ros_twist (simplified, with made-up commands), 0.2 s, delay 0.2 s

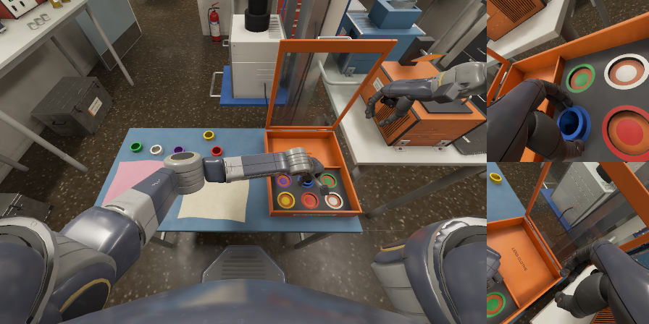R 476 -383 301, 0 0 -100, 89 46 0, 22, tips 15 28 124, 23 65 125, 6 65 125, -10 40 66, -22 39 59. L 414 -253 34, 0 0 -100, -54 84 0, 54, tips 15 -13 124, 24 -83 125, 6 -81 125, -10 -42 56, -22 -41 51. Base. Head 0 58. Camera 102 -2 664, 53 0 -85, 0 -100 0

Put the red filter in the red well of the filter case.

right_twist: {linear: {x: 0.000, y: 0.000, z: 0.000}, angular: {x: 0.00, y: 0.00, z: 0.00}}
right_gripper: {position: 0.022}
right_thumb: {thumb_x: 0.000, thumb_y: 0.000, thumb_z: 0.000}
right_index: {index_x: 0.000, index_y: 0.000, index_z: 0.000}
right_middle: {middle_x: 0.000, middle_y: 0.000, middle_z: 0.000}
right_ring: {ring_x: 0.000, ring_y: 0.000, ring_z: 0.000}
right_little: {little_x: 0.000, little_y: 0.000, little_z: 0.000}
left_twist: {linear: {x: 0.016, y: 0.026, z: 0.148}, angular: {x: 0.00, y: 0.00, z: 0.00}}
left_gripper: {position: 0.055}
left_thumb: {thumb_x: 0.000, thumb_y: 0.000, thumb_z: 0.000}
left_index: {index_x: 0.004, index_y: 0.007, index_z: 0.000}
left_middle: {middle_x: 0.000, middle_y: 0.006, middle_z: 0.000}
left_ring: {ring_x: 0.001, ring_y: 0.001, ring_z: 0.016}
left_little: {little_x: 0.003, little_y: 0.005, little_z: 0.021}
cmd_vel: {linear: {x: 0.000, y: 0.000}, angular: {z: 0.00}}
head: {pan: 0.00, tilt: 0.00}
